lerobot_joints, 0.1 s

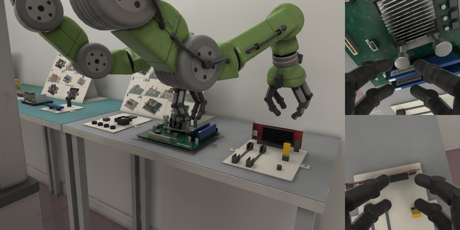R joints 18 -12 54 71 150 106 -131, 568 -337 1020, 42 -7 -90, -17 -99 0, 30, tips 18 -23 147, 18 23 147, -18 23 147, -18 -23 147. L joints -22 21 12 74 144 136 -47, 506 -46 966, -10 -23 -97, 92 -39 0, 25, tips 19 21 146, 18 -21 146, -18 -19 146, -18 19 146. Torso joints 844. Base. Camera -232 -488 1192, 79 56 -25, 58 -82 1
{"right_j1.pos": 17.6, "right_j2.pos": -12.3, "right_j3.pos": 54.2, "right_j4.pos": 70.7, "right_j5.pos": 149.8, "right_j6.pos": 105.9, "right_j7.pos": -130.7, "right_grip.pos": 23, "right_thumb_x.pos": 18.4, "right_thumb_y.pos": -22.6, "right_thumb_z.pos": 146.5, "right_index_x.pos": 18.4, "right_index_y.pos": 22.9, "right_index_z.pos": 146.8, "right_middle_x.pos": -18.4, "right_middle_y.pos": 23.1, "right_middle_z.pos": 146.9, "right_ring_x.pos": -18.4, "right_ring_y.pos": -23.2, "right_ring_z.pos": 146.8, "left_j1.pos": -22.4, "left_j2.pos": 21.2, "left_j3.pos": 12.1, "left_j4.pos": 74.2, "left_j5.pos": 144.1, "left_j6.pos": 136.2, "left_j7.pos": -47.5, "left_grip.pos": 20, "left_thumb_x.pos": 18.6, "left_thumb_y.pos": 20.8, "left_thumb_z.pos": 146.4, "left_index_x.pos": 18.4, "left_index_y.pos": -20.6, "left_index_z.pos": 146.3, "left_middle_x.pos": -18.4, "left_middle_y.pos": -18.7, "left_middle_z.pos": 145.8, "left_ring_x.pos": -18.4, "left_ring_y.pos": 18.5, "left_ring_z.pos": 145.6, "t1.pos": 844.3, "forward.pos": 0.0, "left.pos": 0.0, "turn_left.pos": 0.0}

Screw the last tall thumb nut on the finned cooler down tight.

{"right_j1.pos": 17.6, "right_j2.pos": -12.3, "right_j3.pos": 54.2, "right_j4.pos": 70.6, "right_j5.pos": 149.8, "right_j6.pos": 105.9, "right_j7.pos": -130.7, "right_grip.pos": 24, "right_thumb_x.pos": 18.4, "right_thumb_y.pos": -23.3, "right_thumb_z.pos": 146.4, "right_index_x.pos": 18.4, "right_index_y.pos": 23.6, "right_index_z.pos": 147.2, "right_middle_x.pos": -18.4, "right_middle_y.pos": 23.5, "right_middle_z.pos": 147.0, "right_ring_x.pos": -18.4, "right_ring_y.pos": -23.6, "right_ring_z.pos": 146.9, "left_j1.pos": -23.0, "left_j2.pos": 17.6, "left_j3.pos": 10.2, "left_j4.pos": 82.3, "left_j5.pos": 147.8, "left_j6.pos": 127.7, "left_j7.pos": -11.8, "left_grip.pos": 20, "left_thumb_x.pos": 18.6, "left_thumb_y.pos": 21.0, "left_thumb_z.pos": 146.4, "left_index_x.pos": 18.4, "left_index_y.pos": -20.5, "left_index_z.pos": 146.1, "left_middle_x.pos": -18.4, "left_middle_y.pos": -20.6, "left_middle_z.pos": 146.3, "left_ring_x.pos": -18.4, "left_ring_y.pos": 20.0, "left_ring_z.pos": 146.1, "t1.pos": 844.3, "forward.pos": 0.0, "left.pos": 0.1, "turn_left.pos": 0.0}
